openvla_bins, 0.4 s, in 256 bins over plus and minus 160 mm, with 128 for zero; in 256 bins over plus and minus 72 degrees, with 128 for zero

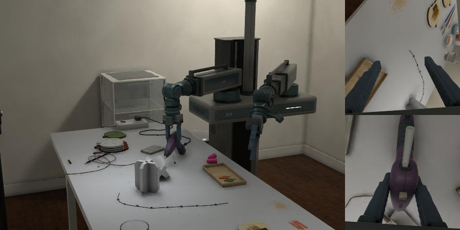R 5 130 2050, 3 97 23, 91 7 -41, 37. L 294 137 1743, -25 86 -45, -20 -50 -84, 80. Camera 1446, -1 -97 -25

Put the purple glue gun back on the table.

128 126 128 128 128 128 0 128 127 128 128 128 128 255
